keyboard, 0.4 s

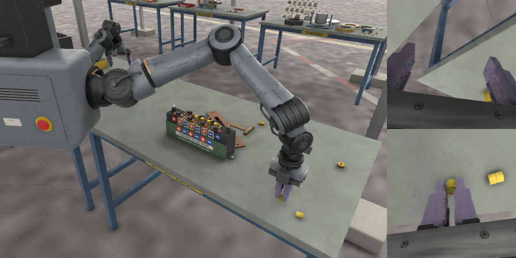R 275 615 628, 0 100 0, 79 0 -62, 13. L -383 477 1447, 2 93 36, -100 0 5, 94. Base. Camera 660, 0 52 85, 100 -1 0

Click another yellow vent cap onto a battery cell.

R> a55 r34 w69 q4 x13
